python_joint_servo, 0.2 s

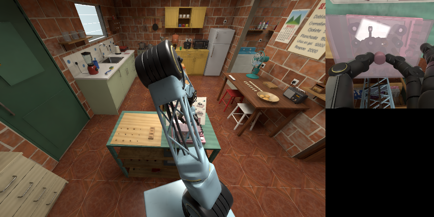R joints -26 34 -54 119 34 44 59, 581 -184 1076, -2 -7 -100, -31 -95 7, 20, tips 0 -23 175, 30 95 176, 0 21 177, -30 95 176. Torso joints 605. Base. Head -15 41. Camera 21 181 1766, 73 -20 -65, -27 -96 0
arm.servo_j([-0.457, 0.592, -0.949, 2.083, 0.596, 0.763, 1.034])
arm.gripper.move(0.020)
arm.move_thumb(0.000, -0.023, 0.175)
arm.move_index(0.030, 0.095, 0.176)
arm.move_middle(0.000, 0.021, 0.177)
arm.move_ring(-0.030, 0.095, 0.176)
torso.move(0.605)
base.move(0.000, 0.000, 0.000)
head.move(-0.268, 0.708)

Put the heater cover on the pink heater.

arm.servo_j([-0.428, 0.615, -0.913, 2.094, 0.627, 0.727, 1.010])
arm.gripper.move(0.005)
arm.move_thumb(0.000, -0.001, 0.165)
arm.move_index(0.030, 0.094, 0.176)
arm.move_middle(0.000, -0.011, 0.162)
arm.move_ring(-0.030, 0.094, 0.176)
base.move(0.000, 0.000, 0.001)
